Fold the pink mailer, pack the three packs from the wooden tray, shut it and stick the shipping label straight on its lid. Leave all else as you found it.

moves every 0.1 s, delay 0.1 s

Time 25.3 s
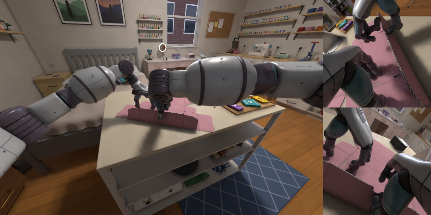C532 R503583369503599511524489596024t525528632i525591635m509554593e608520313 L474590394492600501400492506056t521480653i530404654m506404654e389557312 E501532

R499501479493500502500t500499501 L499505499
R498495485490500503500t499498501 L498492500
R499495492492500502500t499498501 L497479502499501503500i502495501m499500500
L492468505498499501500i499502500
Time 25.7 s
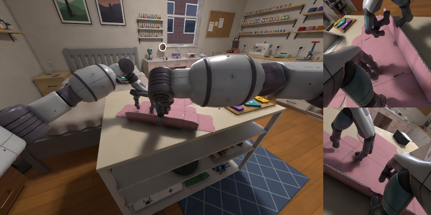C532 R502583360500600503525497597025t525527633i525591635m509554593e610520311 L473589394490599500401490507059t521480653i533398655m506404654e390556312 E501532

R500499499 L482464510495497497500i497506500
L472465515493495495500i497506499e502481503
L467465518491494494500e503480503
L467466518490493494500e507480505
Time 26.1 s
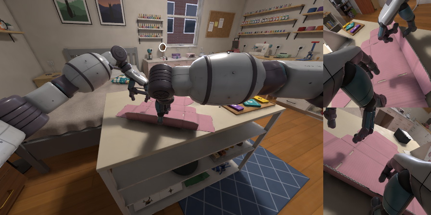C532 R502582359500600500525500597026t524526633i525591635m509554593e610520311 L465573398495600492400495502057t521480653i530403655m505404654e391549313 E501532

L469469518489491496500
L474474517489491499500
L485486510493494501500
L495496503497498501500
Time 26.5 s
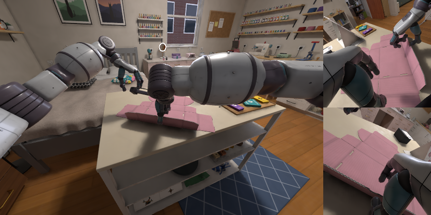C532 R502582359500600500525500597026t524526633i525591635m509554593e610520311 L453560404503597477400501491056t521480653i530404654m505404654e396541316 E501532

hold
L500501500
hold
Rt500497505i500505507m500500506
Rt500486515i500518517m498507528
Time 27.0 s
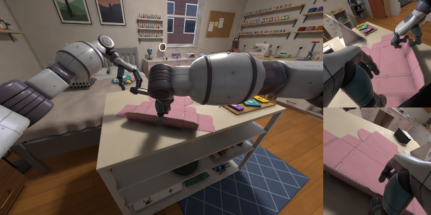C532 R502582359500600500525500597026t524526633i525591635m509554593e610520311 L453560404503597476401500490056t521480653i530404654m505404654e397539317 E501532

Rt500472519i502531518m497537553
Rt500466513i504531510m499565553
Rt498476504i502516502m503565533
Rt497489499i503506499m499540509
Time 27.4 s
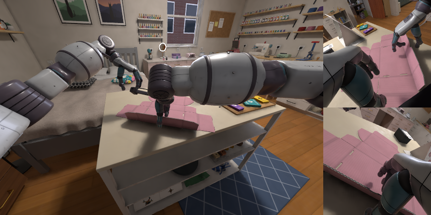C532 R502582359500600500525500597084t524499653i527624654m508584645e610520311 L453560404502597476401500490056t521480653i530404654m505404654e397539317 E501532

Rt497495499i502501500m499520500
hold
hold
Rm499502500
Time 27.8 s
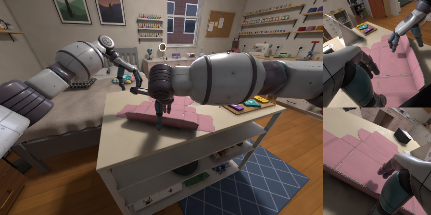C532 R502582359500600500525500597119t521486652i529628654m507628655e610520311 L453560404502597476401500490056t521480653i530404654m505404654e397539317 E501532

Lt519492501i501487500m500494502
Lt552466491i503460494m500475503
Lt566439472i506434477m500445497
Lt547420452i506440471m501427481
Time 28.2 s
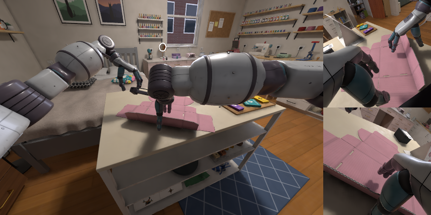C532 R502582359500600500525500597119t521486652i530629654m506630655e610520311 L453560404502597476401500490059t542472654i531389654m505396657e397539317 E501532

Lt502419443i505459472m501440475
Lt481446462i502483485m501466480
Lt487477482i501492492m500486489
Lt491493496m500491491
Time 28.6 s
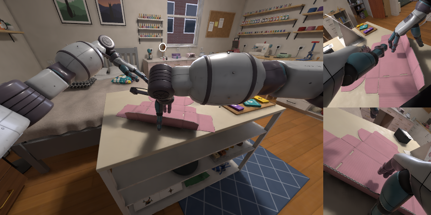C532 R502582359500600500525500597119t521486652i530629654m506630655e610520311 L453560404503597476401500490036t582379595i537326623m506320635e397539317 E501532

R500501500t500505502i500498501m500498500 L499501500t496499501m500494493
R502503502500499500500t500508502i500495501m500495500 L494503501502499499500t495498501
R503505503t500508501 L489506501503497498500t498500500
R502504503i500495500m500495500e502500499 L487506500503497498500t499499499
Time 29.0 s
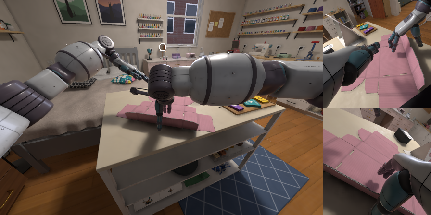C532 R502583360500600500524500597117t521490653i529627654m506628654e610520311 L452560405503597477401501490036t573373593i538323620m506311626e396540316 E501532

Ri500495500m500495500e499498500 L490505500502498498500t500500499
Rm500495500 L492504500502499498500
Ri500495500m500495500 L494504500502499498500
Ri500496500m500495500 L493503500502498499500t499500500
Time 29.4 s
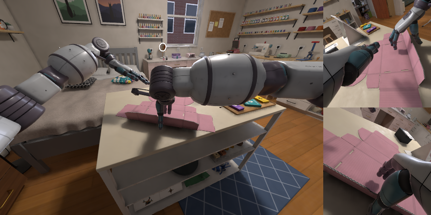C532 R503584360500600500524500597107t521494653i529621655m506623654e611520311 L448562405506598480401503486035t573372592i538323620m506311626e391543314 E501532

Rt500495499i500496500m500495500 L492504500501498499500t499499500
Ri500496500m500495500 L492504500501499499500
Ri501496500m500495500 L493505501502499498500
Ri501496500m500495500 L493504501502498498500
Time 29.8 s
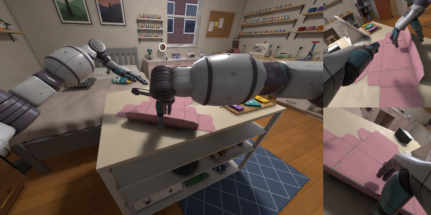C532 R503583360500600500524500597103t521493653i529616655m506617654e611520311 L445563405508598482401505484035t573372592i538323620m506311626e388545312 E501532

Ri500496500m500495500 L492504500502498499500t501500500e490501493
Ri500496500m500495500 L492503499502499499500
Ri500495500m500495500 L493503500502499498500t499500500
Ri500496500m500495500 L493505500501498498500t496499500
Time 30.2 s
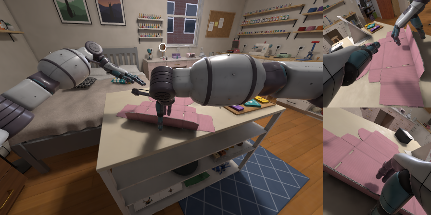C532 R503584361500600500524500597099t521490653i530610655m506610654e610520311 L441566405511598486402508482036t575373592i538323620m506311626e384546309 E501532

Ri500495500m500495500 L492505501501498499500
Ri500495500m500495500 L492504500502498499500t494497500
Ri500495500m500495500 L493503500502499499500t497498500
Ri500495500m500495500 L493503500502499498500t497499500
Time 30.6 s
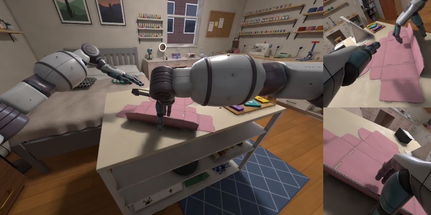C532 R503584360500600500524500597094t521490653i530605655m506605654e610520311 L439567405513598488403510480036t574373591i538323620m506311626e381548307 E501532

Ri500495500m500495500 L493504500502498498500t501501500
Ri500495500m500495500 L492505500
Ri500495500m500495500 L492504500502499499500
Ri500495500m500495500 L493503500502499499500t497499500
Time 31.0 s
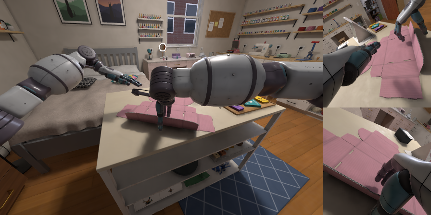C532 R503584360500600500524500597087t521490653i530598655m506598655e611520311 L435569405515598491403513478036t575373591i538323620m506311626e378550305 E501532

Ri500495500m500495500 L492504500502498498500t498499500
Ri500495500m500495500 L493504500t501500500
Ri500495500m500495500 L493504500501498499500t500499500
Ri500495500m500495500 L493503501502498499500
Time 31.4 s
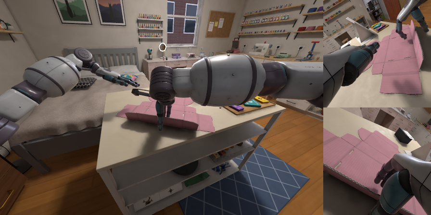C532 R503584360500600500524500597081t521490653i530592655m506592654e610520311 L432571406517598494404515476035t572372592i538323620m506311626e375552303 E501532

Ri500494500m500495500 L492504500502499498500t499500500
Ri500494500m500495500 L492504500502499498500
Ri500494500m500495500 L493505500502498499500
Ri500494500m500495500 L493504500502498499500
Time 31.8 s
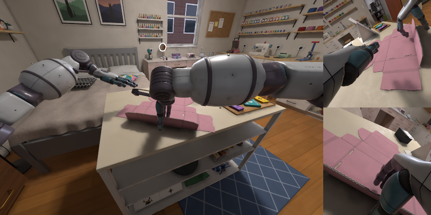C532 R503584360500600500524500597074t521490653i530585655m506585654e610520311 L429572406520598497405518475035t572372592i538323620m506311626e372554300 E501532

Ri500494500m500495500 L493503500
Ri500494500m500495500 L492504500502499498500e493501495
Ri500494500m500495500 L492505500502498498500
Ri500494500m500495500 L492504500
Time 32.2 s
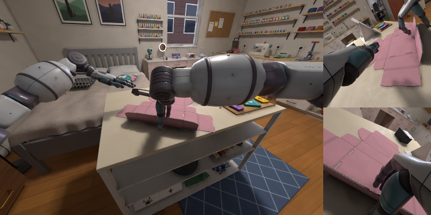C532 R503584360500600500524500597068t521490653i530578655m506579655e610520311 L426574406521598500406520473035t572372592i538323620m506311626e370555298 E501532

Ri500494500m500495500 L493503500501499499500
Ri500494500m500495500 L493504500502498499500
Ri500494500m500495500 L492505500502498498500
Ri500494500m500495500 L493504501502499498500
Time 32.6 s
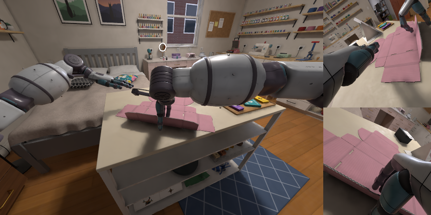C532 R503584360500600500524500597061t521490653i530570655m506573655e610520311 L423576406523597503407522471035t572372592i538323620m506311626e367557295 E501532

Rm500495500 L493504501502499499500
Rm500495500 L493504500502498499500
Rt500506501i500496498m500499499 L492503500502498499500
Rt500519503i500489495m500496497 L492503500502498498500
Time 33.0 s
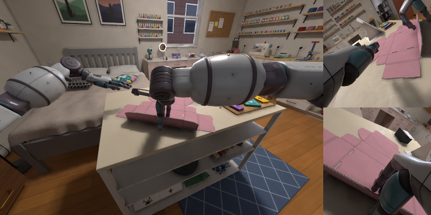C532 R503584360500600500524500597055t521490653i530565655m506567655e610520311 L420577406525597506408525470035t572372592i538323620m506311626e365558293 E501532

Rt500503500i500501500m500498500 L493504500
Rt500502499
hold
Rt500501499i500502501
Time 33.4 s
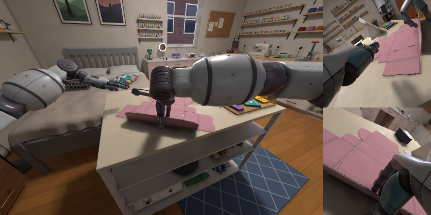C532 R503584360500600500524500597044t521499654i530562654m506564654e611520311 L417579406526596508409528468035t572372592i538323620m506311626e364560291 E501532

Rt500504500
Rt500506500
Rt500508500
Rt500508500
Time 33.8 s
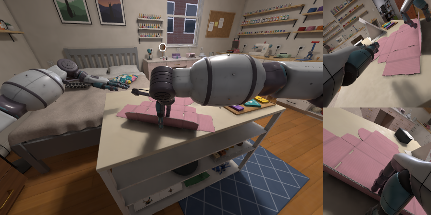C532 R503584360500600500524500597042t521502653i530565655m506564655e610520311 L417578406526596509409527468035t572372592i538323620m506311626e364560291 E501532

Rt500509500
Rt500510500
Rt500511500
Rt500512500
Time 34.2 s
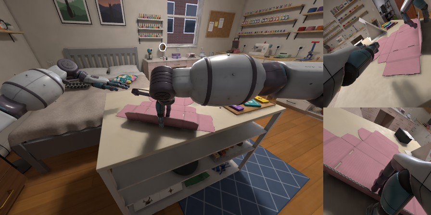C532 R503584360500600500524500597030t521514653i530564655m506564655e610520311 L417578406526596508409527469035t572372592i538323620m506311626e364560291 E501532

Rt500512500
Rt500512500
Rt500510500
Rt500509500
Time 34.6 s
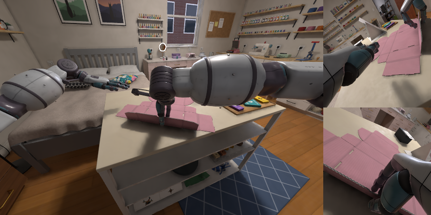C532 R503584360500600500524500597016t522528653i530564655m506564655e610520311 L417578406526596509409527469035t572372592i538323620m506311626e364560291 E501532

Rt500509500
Rt500508500
Rt500507498i500496498m500498499
Rt501518494i499487495m500494497
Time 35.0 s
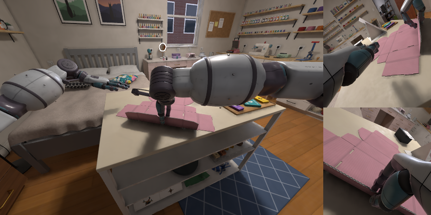C532 R503584360500600500524500597006t522538653i530564655m506564655e610520311 L417578406526596509409527469035t572372592i538323620m506311626e364560291 E501532

Rt503529489i499480491m500490495
Rt504532487i499478489m501489494
Rt504532487i499478489m501489494
Rt504532487i500477489m501488494
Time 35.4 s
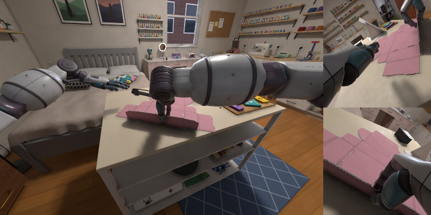C532 R503584360500600500524500597000t521543652i529560653m506562653e610520311 L417578406526596508409527469035t572372592i538323620m506311626e364560291 E501532

hold
hold
hold
R502500490499495500500
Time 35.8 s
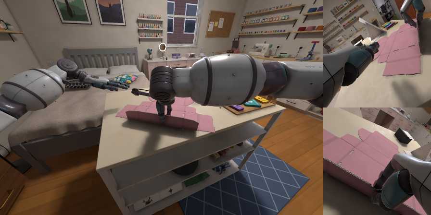C532 R503584360500600501524500597000t521543652i529560654m504561654e610520311 L417578406526596509409527469035t572372592i538323620m506311626e364560291 E501532

R504499481499491500500
R506499475500489500500
R506499474500489500500e518497488
R504501477499490500500
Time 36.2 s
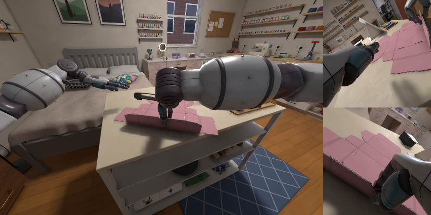C532 R504583354500600501514500599000t522543652i529560654m504560653e616521308 L417578406526596508409527469035t572372592i538323620m506311626e364560291 E501532

R503502483499492500500
R501502490499495500500
hold
hold
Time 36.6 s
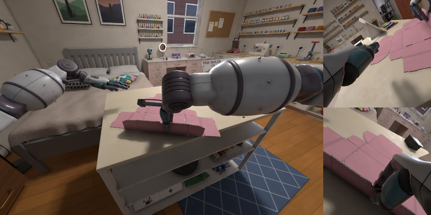C532 R506584346500600501502499600000t522543652i529560654m504559653e621521305 L417579407526596509409527469035t572372592i538323620m506311626e364560291 E501532

hold
hold
R501488500498500501500 L501513509501502499500
R501476501496499503500 L503525518501504499500
R501469502495499504500e508488492 L505533522500506499500
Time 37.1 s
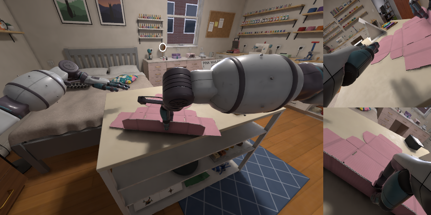C532 R506581346498600499502501600000t522543652i529560654m504559653e621520305 L417582409527596509409529470035t572372592i538323620m506311626e365561292 E501532

R501469502494500505500t502532487i499476488m503491495e505488493 L505532522500506499500
R501468501495500505500e506488493 L505531522500505499500
R501469500496499505500e506491493 L505530521501505499500
R501469501497499505500e506492493 L507527513501504499500
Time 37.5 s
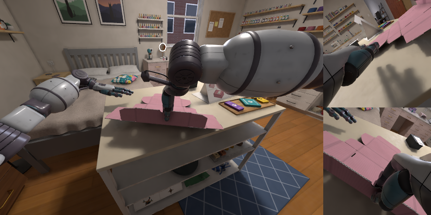C532 R506568346492599491501509600000t522543652i529561654m506560653e624515301 L420595418530595506407531478035t572372592i538323620m506311626e377563302 E501532

R501469501497500506500e505491493 L509522505501503499500
R501469499497500506500 L510521499501503498500
R501470500498499505500 L510517498
R501483500499499503500 L507512498500501499500
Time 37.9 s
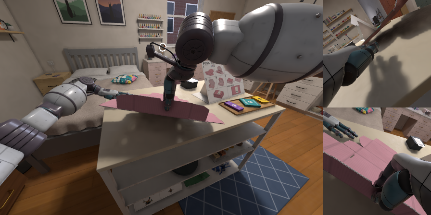C532 R506555347485598487500513599000t522543652i529561654m506560654e627512299 L423605420534594506407534483035t572372592i538323620m506311626e385567307 E501532

R500494501499500502500 L503504500
hold
hold
L518500500500503500500
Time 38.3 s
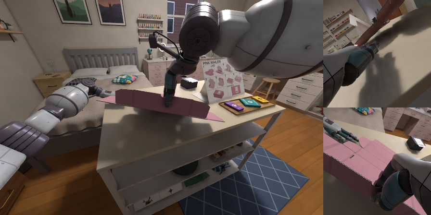C532 R506552347483597486499514599000t522543652i529561654m506560654e628512298 L425607420534594506408534484035t572372592i538323620m506311626e386569307 E501532

L536500500500505500500e511501508
L546500501500506500500
L545500501500506500500
L544500501500506500500
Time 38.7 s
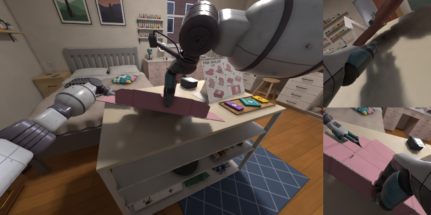C532 R506552347483597486499514599000t522543652i529560654m506560654e627512298 L439607420534594504407534490035t572372592i538323620m506311626e390568309 E501532

L541500501500505500500
L539499503500505500500
R500502500 L538500503500505500500e524495514
R499515500502500497500t501530487i499475487e498500502 L538500504500505500500
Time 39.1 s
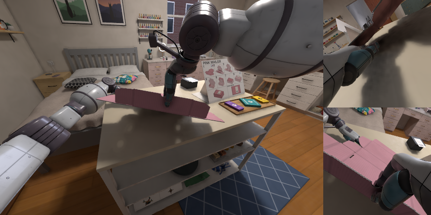C532 R506552347483598486499514599000t522543652i529561654m506560654e628512298 L457607421534594501406534498035t572372592i538323620m506311626e400569314 E501532

R499530499505500495500 L536499504500505500500
R498538498506501493500 L532499504500505500500
R499539499506501493500 L526500504500504500500
R499535499505500494500 L516499504500503500500
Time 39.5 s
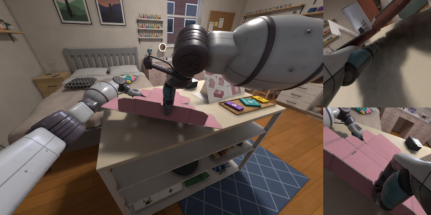C532 R506564346490599493501507600000t522543652i529560654m506560654e626514299 L471607422534594498406534504035t572372592i538323620m506311626e411566319 E501532

R498531499505500495500e492506507 L507499504500502500500
R498527498506500496500 L502499505501502500500
R498524498506500496500 L501500504501502500500
R499523499506499497500 L501499505500502501500
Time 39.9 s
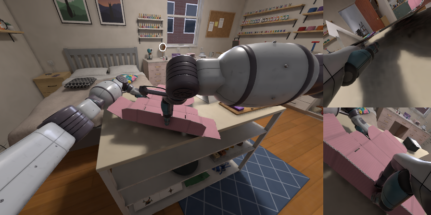C532 R506576346496600501502499600000t522543652i529560654m506559653e623517302 L474606424535594497407535508035t572372592i538323620m506311626e420563322 E501532

R499522499505499497500 L501500504500502501500
R500514499t501531487i499475487m501493496e495502503 L501500503
R500506499501500499500e497498501 L500500501
Re499499500
